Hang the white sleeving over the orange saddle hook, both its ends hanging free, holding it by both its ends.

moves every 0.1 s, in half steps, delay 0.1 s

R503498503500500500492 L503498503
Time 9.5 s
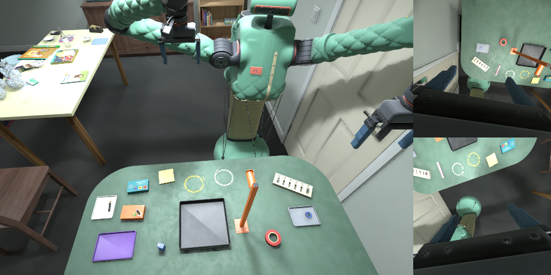C549 R474600428500600500400500500110e394591514 L607605333500600500400500500110e687569431

R513506495503510495500e501504479 L498502507500504500500
R528520481509526486483e500516459 L488508511500508500496
R543536467514546474500e501522452 L482514512500512500500
R556544458518564465492e500516467 L481518513500514500497
R566546457523576459500e499514478 L476522518500518502500
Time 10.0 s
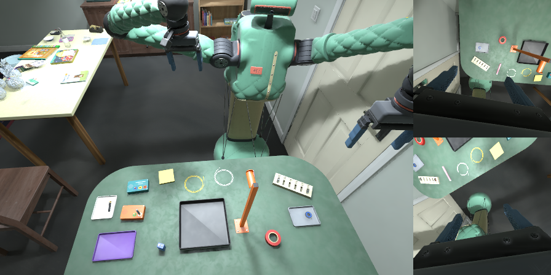C549 R481606423514599506404512525085e393593509 L604608335500600500400500507103e687569430

R569542461525578457491e498518482 L469528524500522502496
R569540461526576457500e496524483 L467532526498526500500
R568538457532578455492e494524485 L463534527498528500496
R567536455536576454500e496524484 L465534525500528500500
R567536453540574453491e496524484 L467536525500526500496
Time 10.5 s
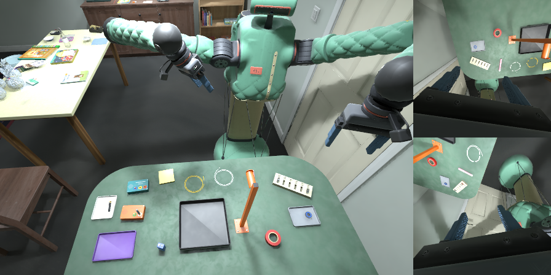C549 R498617411555583506453525585068e392599505 L595617340500600500404500529095e687572429

R564532451542570453500e496524484 L469538524500526500500
R564528451544568452492e496522484 L471536524500526500497
R564528451548566451500e499520480 L471536524500526500500
R563528448549566449491e501516477 L471534524500526502496
R559528447551564446500e502518473 L473536523500526502500
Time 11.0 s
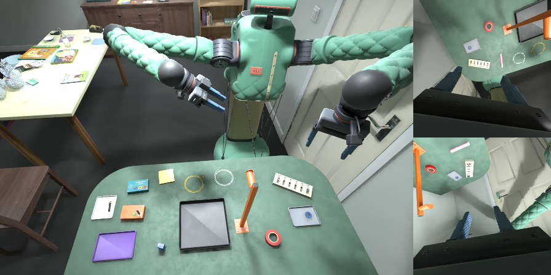C549 R515627397584553490518490598043e391605503 L586627346501600500414501551084e686576426

R557528447553560446492e503514468 L475538523500526500496
R551530448555560447500e508508463 L475538523500526500500
R545532450556562451500e510508458 L476538520500526500497
R540536453559564453500 L478538520500526500500
R536538454561564456500 L479538522500528500496
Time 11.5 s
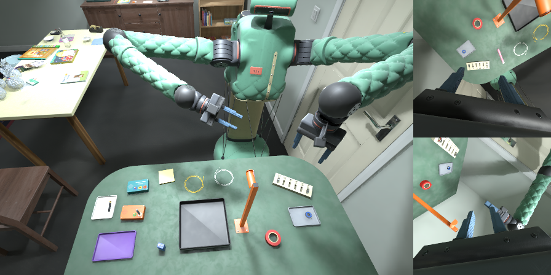C549 R528636383588524459545432557034e392607496 L578638351500600500429500571077e685581422

R527542460562566458500 L479538522500528500500
R519548469565570462500 L480540521500526502496
R502550483567570461500 L480540521500526502500e483528480
R487550499569570461500 L482540521500526500497e481524482
R476554510568568459500e529464468 L482540521500526500500e481528480
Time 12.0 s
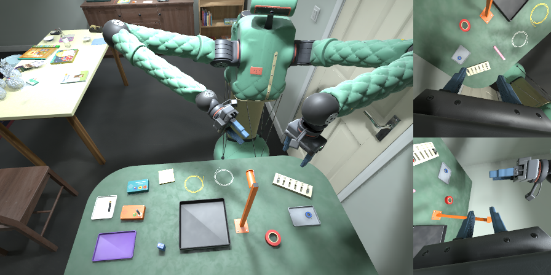C549 R532649374561530427525405481034e400595486 L572650356500600500449500586066e683587418

R472552513567566461500e513500468 L484538518500526500500
R471554515568566465500e499542461 L486538518500526500496
R468562522570570467500e504538458 L486544518500526500500
R470562528564570468500e517502461 L487542515500526500496
R472560536562574468500e524484463 L492542516498528500500
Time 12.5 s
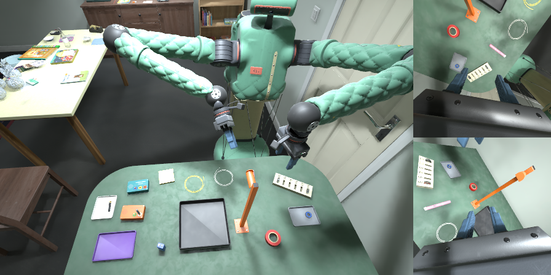C549 R524665378529562427464437431034e402597479 L567661360501600500471500596058e682592415

R473556540557576472500e526484463 L494542518499526502497
R472558546555580472500e526488463 L493542520500526502500
R474558547550582476500 L492542516500526500496
R473560550546584477500 L492544516500526500500
R475560549544586479500e516508465 L494544516500526500496
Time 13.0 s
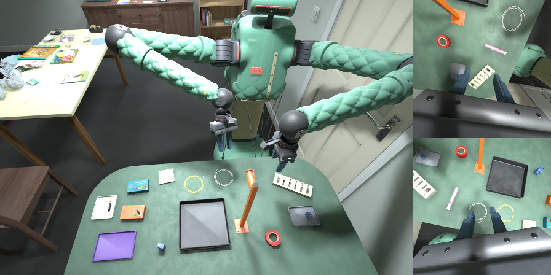C549 R516681389505589454410484459034e407595472 L565673364500600500496500600051e681599412

R477560551540590480500e517508467 L496544515500528500500
R481556550537590483500e511514470 L497544515500526500497
R482558554537590485500e505522476 L497544515500526500500
R483554549534586486500e494546483 L497542515500526500497
R486548543528576489500e479584489 L499538513500522500500
